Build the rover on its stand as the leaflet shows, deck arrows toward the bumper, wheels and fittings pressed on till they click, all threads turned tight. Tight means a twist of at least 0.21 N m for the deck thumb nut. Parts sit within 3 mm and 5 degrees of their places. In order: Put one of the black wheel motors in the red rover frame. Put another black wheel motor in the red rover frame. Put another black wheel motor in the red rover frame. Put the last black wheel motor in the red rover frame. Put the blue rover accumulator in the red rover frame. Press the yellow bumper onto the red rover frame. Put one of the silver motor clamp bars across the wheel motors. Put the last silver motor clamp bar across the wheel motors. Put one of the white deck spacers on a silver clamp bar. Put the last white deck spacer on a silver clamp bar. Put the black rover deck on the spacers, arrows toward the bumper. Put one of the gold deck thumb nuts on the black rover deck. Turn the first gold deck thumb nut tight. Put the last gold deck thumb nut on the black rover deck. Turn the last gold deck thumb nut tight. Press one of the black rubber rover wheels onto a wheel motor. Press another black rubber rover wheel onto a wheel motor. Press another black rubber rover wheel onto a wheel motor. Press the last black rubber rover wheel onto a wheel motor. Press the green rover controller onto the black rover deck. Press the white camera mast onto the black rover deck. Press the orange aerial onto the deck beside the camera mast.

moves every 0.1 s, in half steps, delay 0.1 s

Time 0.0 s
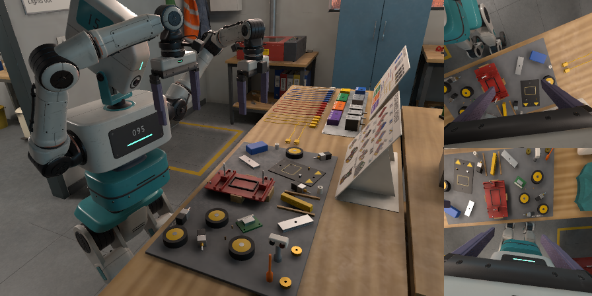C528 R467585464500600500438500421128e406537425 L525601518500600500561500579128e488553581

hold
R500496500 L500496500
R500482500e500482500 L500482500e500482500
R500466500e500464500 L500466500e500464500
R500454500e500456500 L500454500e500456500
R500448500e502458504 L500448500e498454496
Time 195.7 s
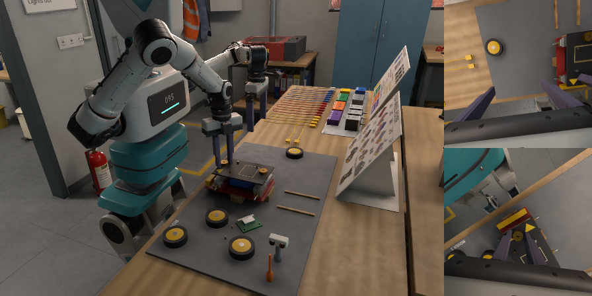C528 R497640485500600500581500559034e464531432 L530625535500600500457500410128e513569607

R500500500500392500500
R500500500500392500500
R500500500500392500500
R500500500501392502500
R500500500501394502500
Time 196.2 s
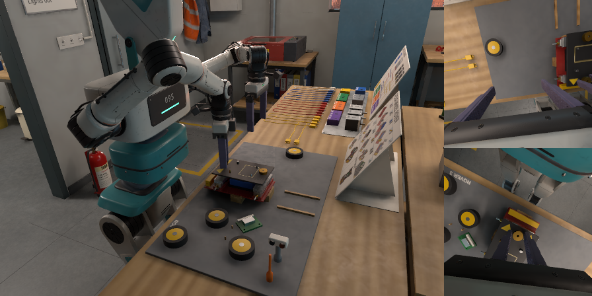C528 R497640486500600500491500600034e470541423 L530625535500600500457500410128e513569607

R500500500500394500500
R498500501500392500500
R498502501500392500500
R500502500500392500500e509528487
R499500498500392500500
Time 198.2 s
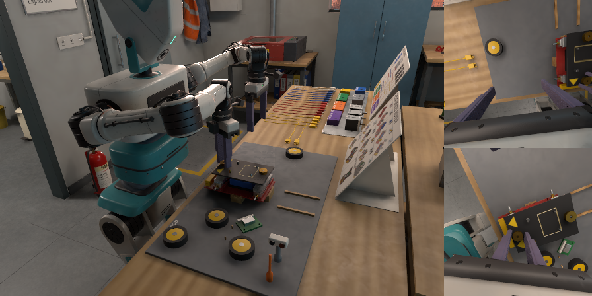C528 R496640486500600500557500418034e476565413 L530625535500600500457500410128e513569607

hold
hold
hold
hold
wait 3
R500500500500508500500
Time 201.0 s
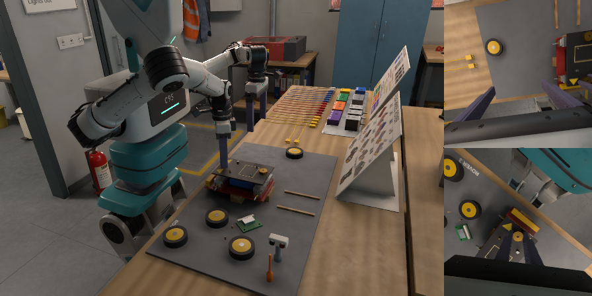C528 R496640486499600500514500599026e469539424 L530625535500600500457500410128e513569607

R502500499499610498500e481460535
R502500499498610501500
R502500499498610501500
R502500499497610499500
R502500499497610499500
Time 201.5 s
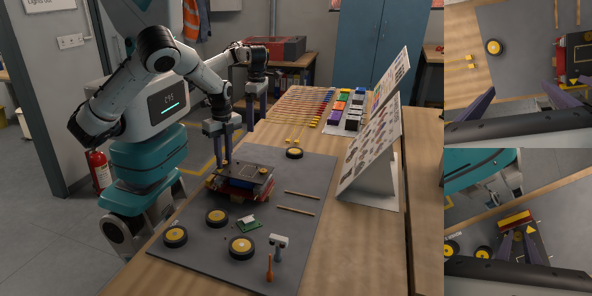C528 R496640486500600500593500538026e463530434 L530625535500600500457500410128e513569607

R502500499498610501500
R502498499498608501500
R502498499498602501500
R502498499498564501500
R502498499500522500500
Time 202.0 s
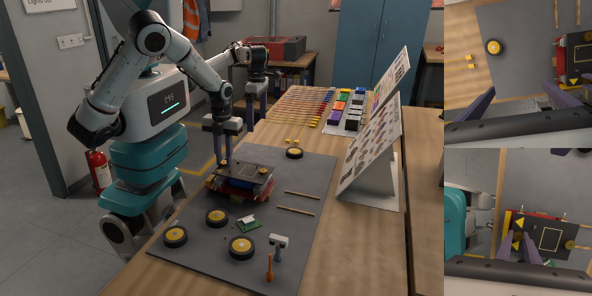C528 R496640486499600500587500451026e458523445 L530625535500600500457500410128e513569607

hold
hold
R502498499500498500510
R502498499500498500507
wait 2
R498500501500492500500
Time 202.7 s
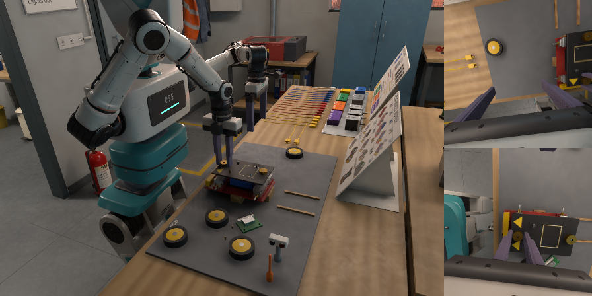C528 R497640485500600500586500450033e457523445 L530625535500600500457500410128e513569607

R496502502500452500500
R498500501500410500500
R500500500500394500500
R502500499500390500500
R500500500500390500500
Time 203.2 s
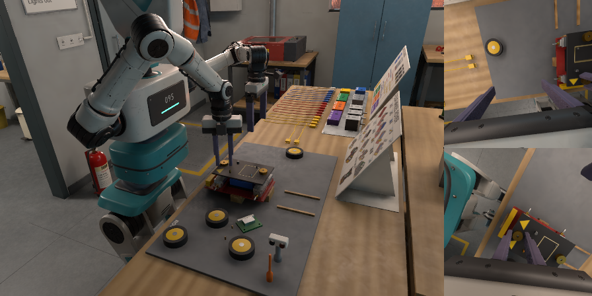C528 R497640486500600500599500513033e462528436 L530625535500600500457500410128e513569607

R500500500500390500500
R500502500500390500500
R500500500500390500500
R500500500500390500500
R498500501500390500500
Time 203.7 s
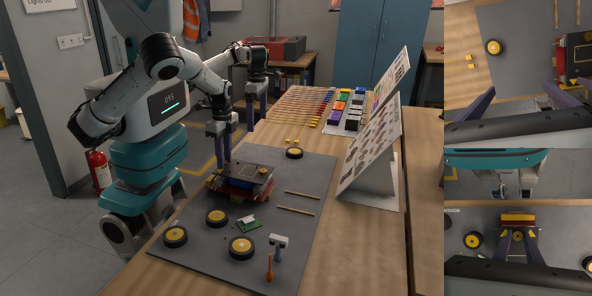C528 R497640486500600500538500593033e468538426 L530625535500600500457500410128e513569607

R500500500500390500500
R500500500500390500500
R500500500502392499500
R500500500501392502500e509528482
R500500500500390500500
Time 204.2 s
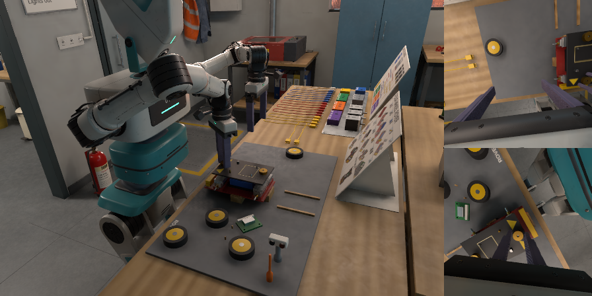C528 R497640486500600500439500579033e472547419 L530625535500600500457500410128e513569607

R500500500500390500500
R500502500500390500500
R500500500500390500500
R500500500500390500500e505522493
R500500500500390500500
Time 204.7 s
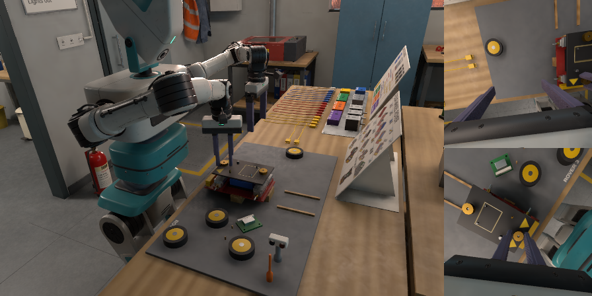C528 R497640485500600500401500487033e474555416 L530625535500600500457500410128e513569607

R500500500500390500500
R500500500500390500500
R500500500500390500500
R500502500498390501500e505518497
R500500500500390500500
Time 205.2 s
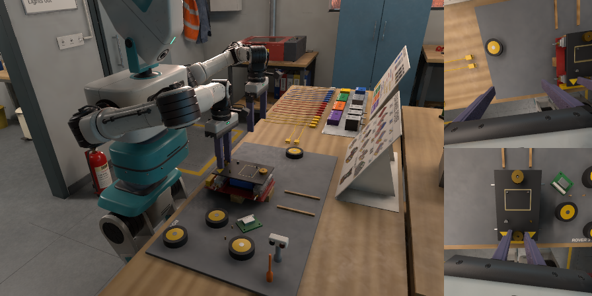C528 R497640485500600500461500408033e476562414 L530625535500600500457500410128e513569607

R500500500500390500500
R500500500500388500500
R498500501498396501500e504514498
R500500500500436500500
R500500500500478500500
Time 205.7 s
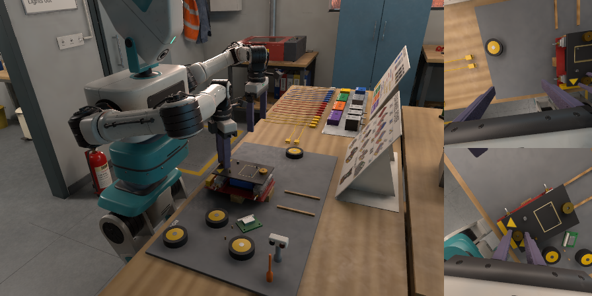C528 R496640486500600500555500417033e477566413 L530625535500600500457500410128e513569607

hold
R500500500500500500483
hold
hold
hold
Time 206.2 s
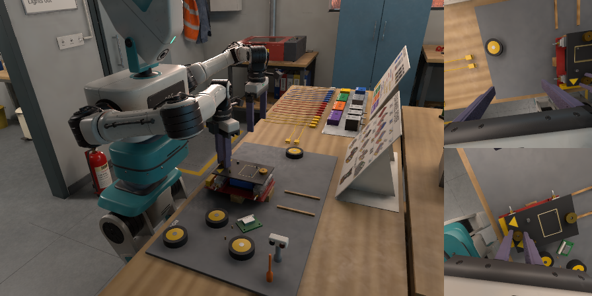C528 R496640486500600500559500419026e477566413 L530625535500600500457500410128e513569607

R500500500500508500500
R500500500500548500500
R500500500500588500500
R500500500498606501500e496476506
R500500500498610501500
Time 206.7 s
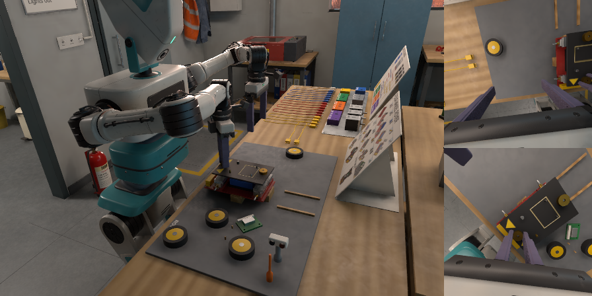C528 R496640486500600500508500400026e476563414 L530625535500600500457500410128e513569607

R500500500500610500500
R500500500500610500500
R500500500498610501500
R500500500498610501500e495474509
R500500500500610500500
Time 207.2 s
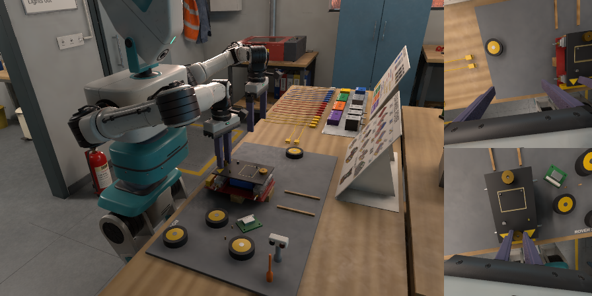C528 R496640485500600500418500443026e475558415 L530625535500600500457500410128e513569607

R500500500500610500500
R500500500500610500500e493470512
R500500500498610501500
R500500500498610501500
R500500500500610500500
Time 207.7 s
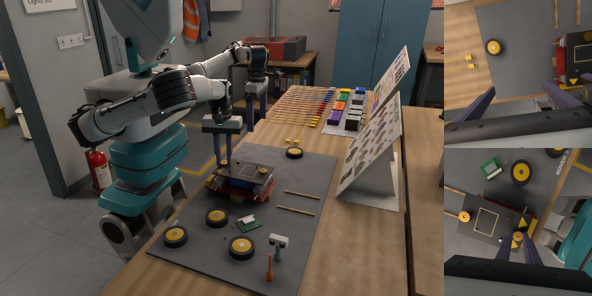C528 R496640485499600500409500543026e473550418 L530625535500600500457500410128e513569607

R500500500500610500500
R500500500500610500500e487466519
R500500500499610498500
R500500500499610498500
R500500500500610500500
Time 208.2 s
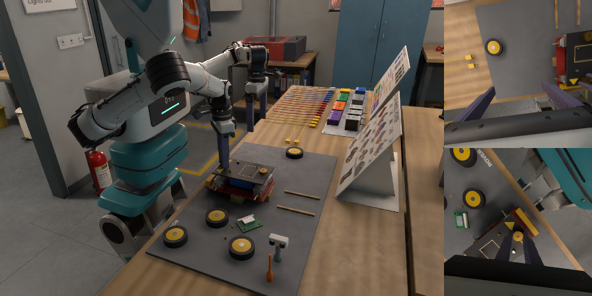C528 R496640486500600500491500600026e470542422 L530625535500600500457500410128e513569607

R500500500500610500500
R500500500498610501500
R500500500498610501500
R500498500500610500500
R500498500498610501500e479462543
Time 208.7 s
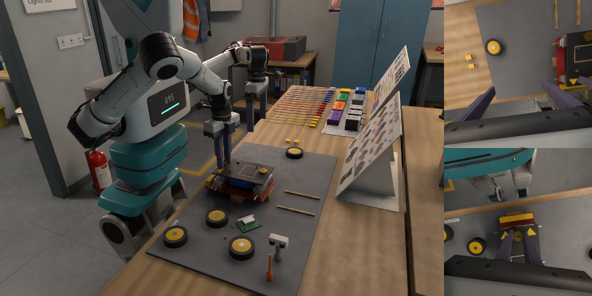C528 R496640486500600501582500558026e465533430 L530625535500600500457500410128e513569607

R500498500498610501500
R500498500498610501500
R500498500500610500500
R500498500500602500500
R502498499498562501500
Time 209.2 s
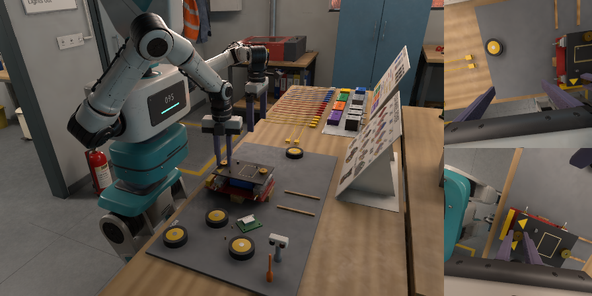C528 R496640486500600501592501460026e459524442 L530625535500600500457500410128e513569607

R502498499498522501500
hold
hold
R500498500499498498510
R500498500499498498508
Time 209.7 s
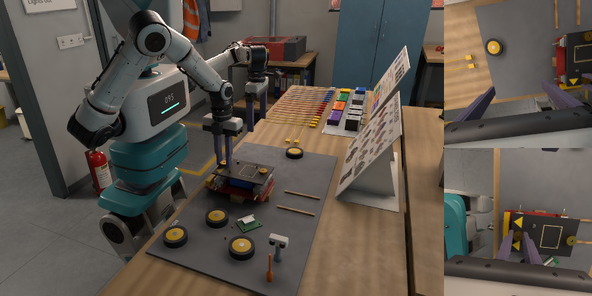C528 R496640486500600500587500451026e458524444 L530625535500600500457500410128e513569607

hold
hold
hold
hold
R500500500500494500500
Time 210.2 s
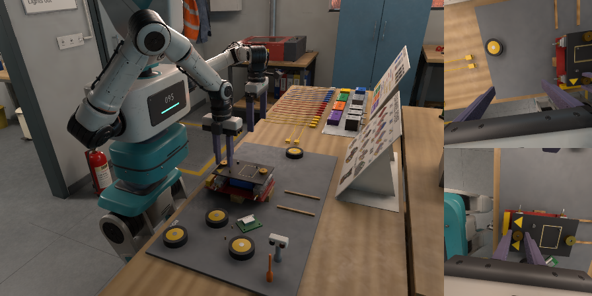C528 R497640486500600500588500452034e458523444 L530625535500600500457500410128e513569607

R500502500500456500500
R500502500501418502500
R500500500501400502500
R500500500500398500500
R500500500500398500500
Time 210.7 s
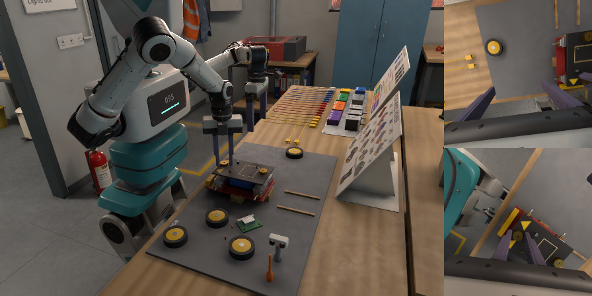C528 R497640486499600500598501521034e463529435 L530625535500600500457500410128e513569607

R500500500500398500500
R500500500502398499500
R500500500502398499500
R500500500500396500500
R500500500500396500500
